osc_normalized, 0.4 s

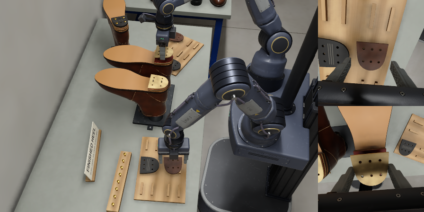R 490 -49 261, 0 0 -100, 12 -99 0, 70. L 351 325 60, 0 0 -100, -96 -26 0, 82. Base. Camera 211 971 1189, 18 -61 -77, -96 -27 -1

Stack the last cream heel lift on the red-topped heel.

[0.003, -0.005, -0.106, -0.014, -0.003, 0.014, -0.09, -0.006, -0.014, -0.165, -0.010, -0.015, 0.013, -0.49, 0.000, 0.000, 0.000]
